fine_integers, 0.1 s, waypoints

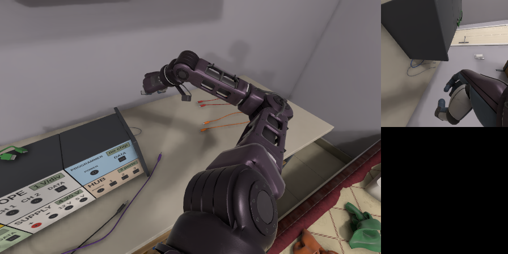R 416 -472 1030, 45 -54 -71, 77 64 0, 9, tips 15 24 91, 15 55 92, 5 36 62, -8 34 55, -18 33 50. Base. Head -65 44. Camera 84 -78 1341, 30 -64 -70, -91 -42 0
41601,-47232,103000,10184,21783,-4172,916,1470,2398,9072,1480,5506,9176,549,3641,6247,-814,3370,5543,-1807,3277,5024,0,0,0,-11345,7765

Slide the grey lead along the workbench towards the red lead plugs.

41639,-47218,99530,10184,21778,-4173,886,1430,2396,9007,1397,5454,9118,468,3666,6213,-814,3370,5548,-1793,3278,5034,-29,-71,5,-11266,7735
